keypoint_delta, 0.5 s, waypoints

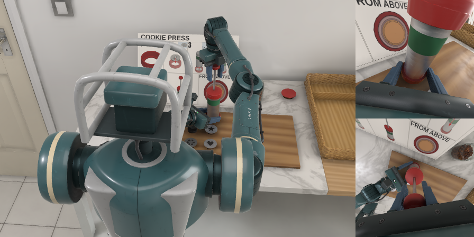R 118 906 1221, 2 100 0, 88 -1 48, 35. L 113 1099 1217, 69 43 58, 64 0 -77, 59. Base. Camera 1133, -2 68 74, 100 2 0

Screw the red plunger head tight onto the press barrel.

R500500499510501549492501457 L500500500493499507506500492 B500500500
